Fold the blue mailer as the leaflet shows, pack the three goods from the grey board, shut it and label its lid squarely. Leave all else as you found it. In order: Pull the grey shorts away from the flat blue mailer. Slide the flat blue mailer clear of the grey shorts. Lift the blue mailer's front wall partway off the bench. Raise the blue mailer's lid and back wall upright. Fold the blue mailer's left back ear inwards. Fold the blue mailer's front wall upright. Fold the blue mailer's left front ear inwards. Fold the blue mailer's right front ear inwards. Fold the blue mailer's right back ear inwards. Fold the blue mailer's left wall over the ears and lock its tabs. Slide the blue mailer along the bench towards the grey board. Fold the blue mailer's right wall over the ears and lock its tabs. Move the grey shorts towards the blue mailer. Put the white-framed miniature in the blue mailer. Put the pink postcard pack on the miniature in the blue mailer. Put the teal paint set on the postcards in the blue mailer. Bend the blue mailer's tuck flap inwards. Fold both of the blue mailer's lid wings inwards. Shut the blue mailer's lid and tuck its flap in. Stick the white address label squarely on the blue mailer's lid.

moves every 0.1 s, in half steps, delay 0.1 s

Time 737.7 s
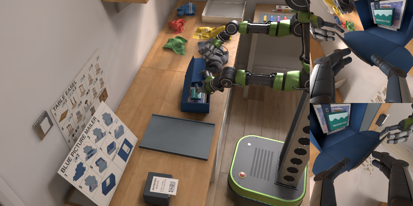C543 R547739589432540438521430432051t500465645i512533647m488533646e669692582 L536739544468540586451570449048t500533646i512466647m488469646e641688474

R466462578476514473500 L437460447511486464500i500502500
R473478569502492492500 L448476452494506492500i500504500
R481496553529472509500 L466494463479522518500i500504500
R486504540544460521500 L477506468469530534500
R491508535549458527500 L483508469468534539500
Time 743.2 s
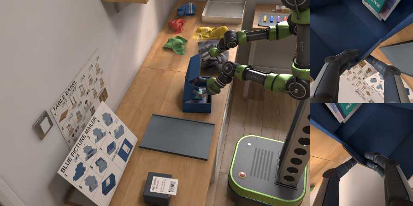C543 R539750596412544483479432430018t500483645i512516646m488518646e668692585 L530750543422544545496569427014t500517644i512488645m488485646e629690467

L503498503m500500501
Rt500501500 Lt500499500i500497500m500499500
Lt500500499m500499500
Rt500502500 Li500498501m500499500
R502500499t500505499i500497500m500496499 L504500501t500495498i500503499m500503499
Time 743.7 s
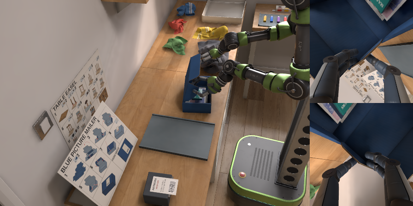C543 R539750595411543487476430433019t500482645i512517646m488519647e668692586 L530750543420543542499570428018t500519645i512485646m488484646e627690468

R504500499500498500500t500509497i500495499m500494498 L508500500502498499500t500487495i500509497m500509497
R507502498500496500500t500511496i500493498m500491497 L513502499t500479491i500515494m500514494
R509500496t500512495i500493497m500490496 L517500498500496498500t500480491i500513495m500515494
R511504497499496504500t500511495i500494497m500488495 L519504497501496502500t500484493m500517493
R517512498501498511500t500511495i500495498m500486495 L524512496503498511500t500487495m500520492
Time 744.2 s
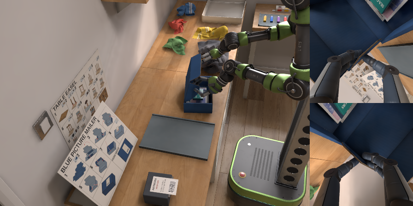C543 R540751595411543485477430433010t500487643i512509644m488518646e669692586 L532750543420543541501570428003t500511642i512496642m488485646e627690467

R521520497503498519500m500485495 L526520494505498520500t500489496m500519492
R528526497503500528500t500512495i500497499m500483494 L529528493505500528500t500490497i500504499m500519493
R528530497503500532500t500510495 L528532495505500530500t500492497i500503499m500514495
R526532496502502533500t500511496i500497500m500482494 L528536495506500532500t500494498i500502499m500513495
R523532498504502532500t500510497i500499500 L524536496507500531500t500497499i500501500m500512496
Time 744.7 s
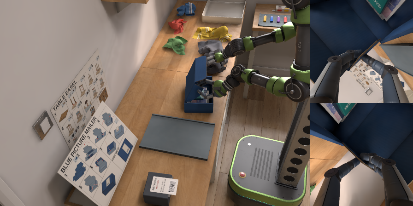C543 R545755595405529485489429430005t500489642i512505642m488518646e673691585 L537754542414529541490570430003t500510642i512496643m488484646e626690464

R521532497503500530500t500509497m500482494 L521536497507500531500t500499500i500500501m500511496
R519530497503500530500t500507497m500485495 L519534498505500528500t500501501i500499501m500510497
R517530496502500527500t500505498i500502501m500486496 L515534498506500526500i500499500
R516530496502500525500t500503500i500503502m500488497 L513532497504502524500t500502501i500497501m500509497
R513530497502500525500t500502500i500504502m500489497 L513532497506502526500t500501501i500498501m500510497
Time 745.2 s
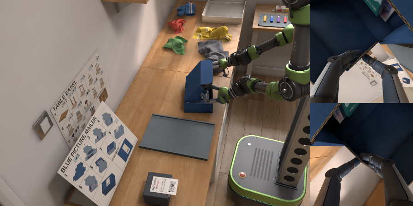C543 R549760594401509487504431428005t500490643i512505643m488519647e674691586 L541760542410509542475569432005t500511643i512494643m488483647e621690466

R513532497502500527500t500502500i500504502m500490497 L513534497505500528500i500498501m500511496
R512526495500498527500t500499500i500505502m500492498 L513530499506500526500
Rm500493498 Lm500509497
Rt500499500i500504501m500494498 Lt500500501i500499501
Li500498501m500508498
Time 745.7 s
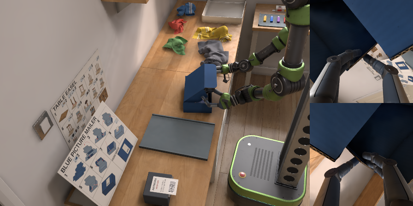C543 R551765594401494486515434427011t500486645i512511645m488517647e666692586 L543765541410493542464566434008t500513644i512492644m488484647e616692475

Rt500502500i500501500m500494498 Lt500501501
Rt500505498i500498499m500492497 Li500498500m500506498
Ri500497499 Lt500502500m500505498
Ri500498499 Li500498501
R500500498 Li500498501m500504499
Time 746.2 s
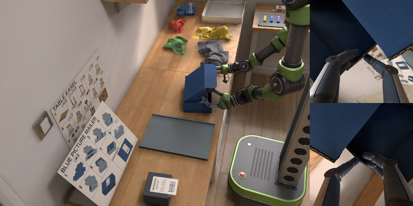C543 R551765593401493486515433427010t500486645i512511645m488517647e665692586 L543765541410492542464566434010t500514645i512490645m488483647e616692475

Rt500504499m500492497 Li500499500m500506498
R500498498t500505499i500499500m500491497 Lt500498499i500502499m500509497
R500498498 Lt500497499
Lt500496499i500503499m500510496
Rt500503498i500501500m500493497 Lt500496499
Rt500502499
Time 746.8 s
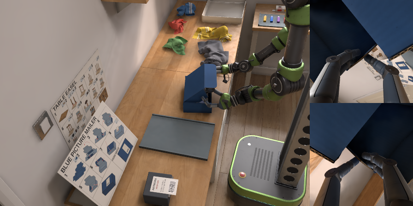C543 R551765593401493486515434427009t500487645i512509645m488517647e665692586 L543765541410492542464566434010t500514644i512491645m488484647e616692475

Rt500501500i500502501m500494498 Lt500497499m500508497
R504498493500504502500t500503499i500501500m500493497 L497500495500506500500
R512498486500510502500t500506498i500499499m500491497 L492500492500510500500t500498500i500499501
R517498482500516502500t500506498m500492497 L489500487500516500500
R519500480500518500500m500492497 L487500485500516500500t500499500
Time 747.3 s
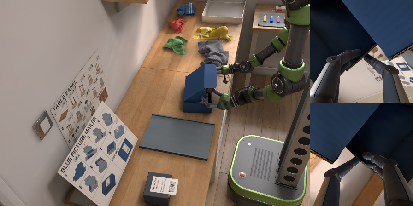C543 R552765592401492489513434426009t500487644i512510644m488516646e665692586 L542765541411492545462566435009t500514645i512491645m488484647e617692474

R514500485i500499500m500491497 L493500488500514500500m500507498
L496502493t500501500i500499500m500506498
Li500498500
R502500499 Lm500505498
L500500500t500499500i500499500m500508497
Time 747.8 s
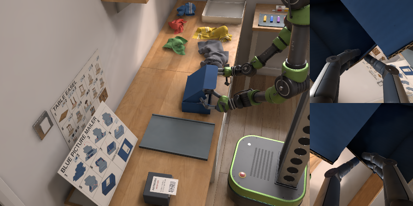C543 R554765590400493496508434425008t500487644i512509644m488516646e666692588 L541765539415493551457566438012t500515645i512489646m488483647e620692471

Rt500504499i500501501m500492498 Lt500497499i500502499m500510496
Rt500502499m500496498 Lt500495499i500504499m500511496
Rt500501500i500499500m500499500 Lm500511496
Rt500499500i500501499m500501500
Rt500497500i500502500m500503500 Lt500497499i500499500m500509497
Rt500496500i500504500m500504500 Lt500499500m500508498
Rt500492500i500509501m500507500 Lt500499500i500497501m500507498
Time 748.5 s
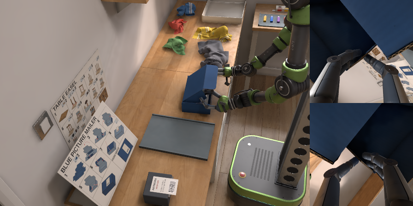C543 R554765590400493496508434426013t500485645i512511644m488518647e666692588 L541765539415493551457566438009t500514645i512492645m488483647e620692471

Rt500481501i500518502m500514500 Lt500501500m500506498
Rt500472500i500525502m500521500 Li500498501
Rt500464498i500528502m500526500 Li500498501m500505499
Rt500471498i500528500m500526499 Lt500499500i500499500m500507498
Rt500487500m500516500 Lt500498500i500501500m500509497
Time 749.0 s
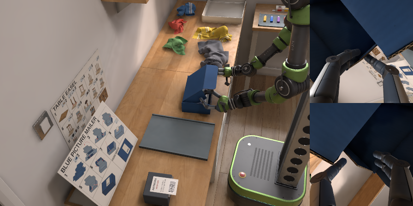C543 R554765590400492496508434426076t500450645i512540647m488544647e666692588 L541765539415493551457566438012t500515645i512489646m488483647e620692471

Rt500498501i500511499
Rm500503499 Lm500507497
Rm500502499
Lt500499500i500499500m500505498
Lt500501500i500498500
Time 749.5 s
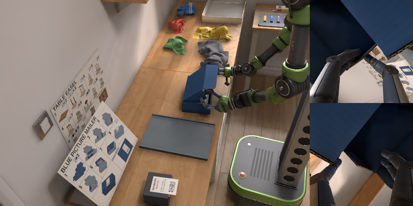C543 R554765590400492496508434426095t500443645i512555647m488555647e666692588 L541765539415493551457566438011t500515645i512490646m488483647e620692471

Rm500502500 Lm500504499
R502500500
R508500500 Lt500498500i500501500m500508498
R516500500 Lt500496498i500503499m500510496
R535502500m500499500 Lt500495498m500510496
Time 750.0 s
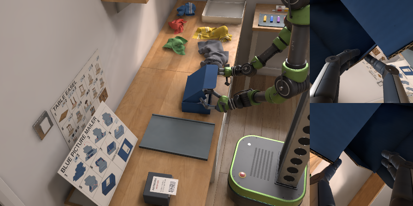C543 R554765590400492496508434426096t500443645i512555647m488557647e666692588 L541765539415493551457566438012t500515645i512489646m488484647e620692471

R557504502 Lt500497499m500508497
R575504514 Lm500509497
R580498534504496501500 Lm500510497
R576492558508494502500
R557478578511498499500
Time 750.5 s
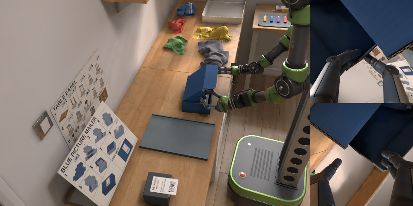C543 R566766593400492495509434425096t500443645i512555647m488556647e675691589 L541765539415493551457566438010t500515645i512491645m488484647e620692471

R534466589516506494500 Lm500508497
R506454586521514489500
R487448579526520486500 Li500499500m500507497
R474448572525522483500 Lt500498499
R471454567523522481500 Lt500498500
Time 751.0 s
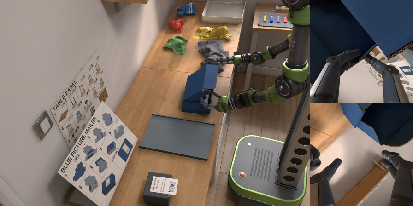C543 R570758610400499500501444417095t500443645i512555647m488556647e684688578 L541765539415493551457566438011t500515645i512491645m488484647e620692472

R472458563520522478500 Lm500509497
R473462561518522476500 Lt500496499i500501500m500510496
R475464558515522471500
R476468556513520466500 Lt500497499m500508497
R477470552508518461500
